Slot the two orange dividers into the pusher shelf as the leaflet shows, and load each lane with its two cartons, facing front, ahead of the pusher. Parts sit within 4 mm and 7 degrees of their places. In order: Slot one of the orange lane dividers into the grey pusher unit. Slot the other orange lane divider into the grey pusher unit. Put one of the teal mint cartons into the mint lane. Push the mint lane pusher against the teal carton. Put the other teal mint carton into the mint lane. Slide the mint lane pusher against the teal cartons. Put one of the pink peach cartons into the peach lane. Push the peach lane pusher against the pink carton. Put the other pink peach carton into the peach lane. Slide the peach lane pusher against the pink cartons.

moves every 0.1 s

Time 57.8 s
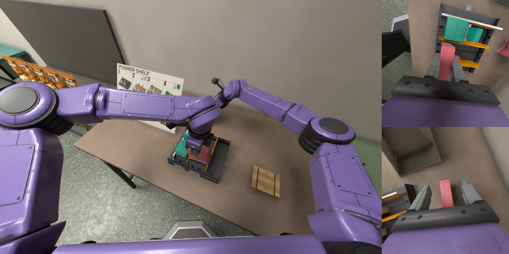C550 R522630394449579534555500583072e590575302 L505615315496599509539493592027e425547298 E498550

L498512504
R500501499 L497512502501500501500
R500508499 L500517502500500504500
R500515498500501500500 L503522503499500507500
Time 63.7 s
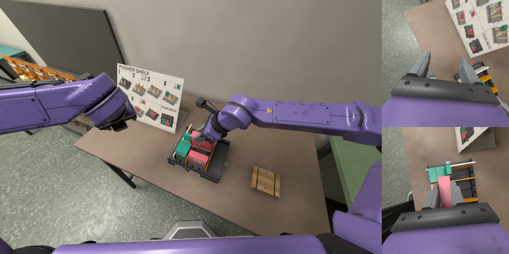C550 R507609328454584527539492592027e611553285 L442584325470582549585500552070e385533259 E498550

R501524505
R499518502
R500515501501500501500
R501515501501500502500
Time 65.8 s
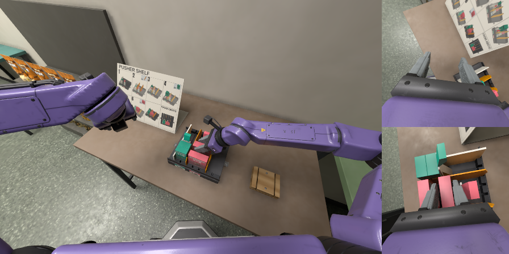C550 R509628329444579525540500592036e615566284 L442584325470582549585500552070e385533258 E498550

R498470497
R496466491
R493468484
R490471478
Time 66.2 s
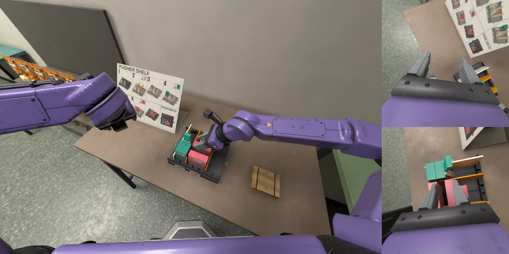C550 R507618326444579525540500592037e616562283 L442584325470582549585500552070e385533258 E498550

R495469478500500500533
R506462481
R522455483
R538451481
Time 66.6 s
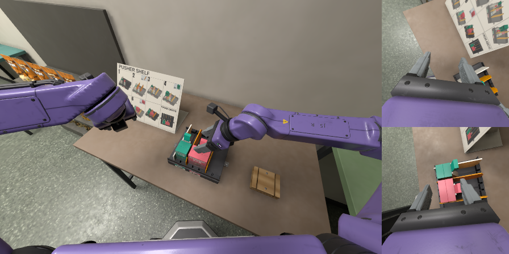C551 R511605319444579525540499591070e619558278 L442584325470582548585500552070e385533258 E498550

R544455479
R540464481
R528476485
R515488492
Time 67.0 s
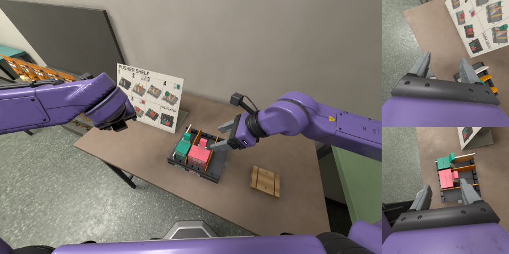C550 R522594314443578525540499592070e627560263 L442584325470582549585500552070e384533259 E498550

hold
hold
hold
hold
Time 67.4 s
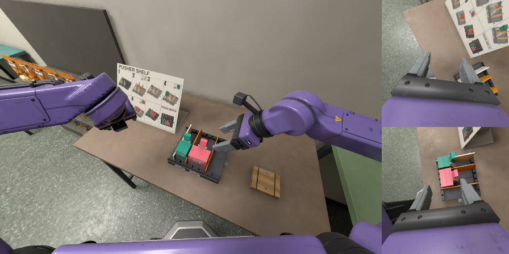C551 R524593313444579525540500592070e629561261 L442584325470582549585500552070e385533258 E498550

hold
hold
hold
hold
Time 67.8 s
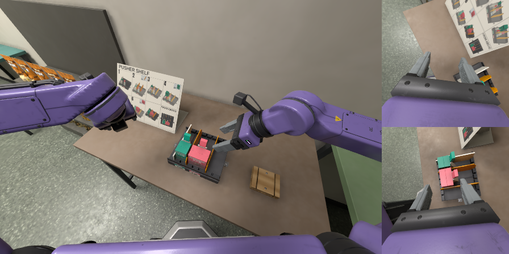C551 R524593313444579525540500592070e628561261 L442584325470582549585500552070e385533258 E498550

hold
hold
hold
hold
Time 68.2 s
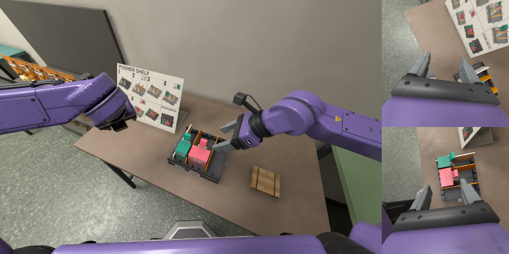C550 R524593313444579525540500592070e628561261 L442584325470582549585500552070e385533258 E498550

done
